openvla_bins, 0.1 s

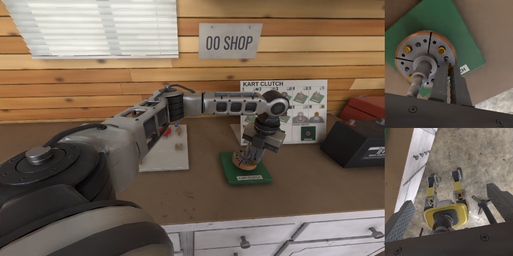R 285 3 20, 0 84 54, 64 42 -64, 110. L 225 107 514, 0 84 54, 73 37 -57, 6. Base. Head 50 33. Camera 446, 0 -84 -54

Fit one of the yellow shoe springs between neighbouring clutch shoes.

128 128 128 128 128 128 255 128 128 128 128 128 128 0 128 128 128 128 128
